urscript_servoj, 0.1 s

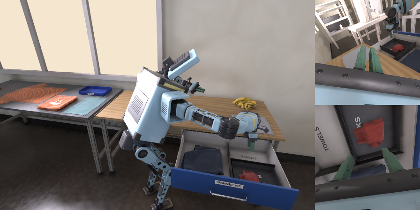R joints 113 73 -96 95 77 -86 61, 471 -523 231, -4 -21 -98, -62 -76 19, 68. L joints 108 55 -90 124 -153 0 -156, 491 37 439, 35 -93 -5, -81 -28 -51, 9. Torso joints 395. Base. Camera -472 -1144 1031, 36 82 -44, 91 -42 -3
servoj([1.9678, 1.2817, -1.6808, 1.6539, 1.3469, -1.5026, 1.0734]) # right
rq_move(98) # right
servoj([1.8916, 0.9563, -1.5692, 2.1555, -2.6772, -0.0078, -2.7259]) # left
rq_move(233) # left
set_torso([0.395])
set_base([0.000, 0.000, 0.0000])

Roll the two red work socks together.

servoj([1.9360, 1.3134, -1.6835, 1.6361, 1.3467, -1.4468, 1.0335]) # right
rq_move(109) # right
set_base([0.000, 0.000, 0.0005])
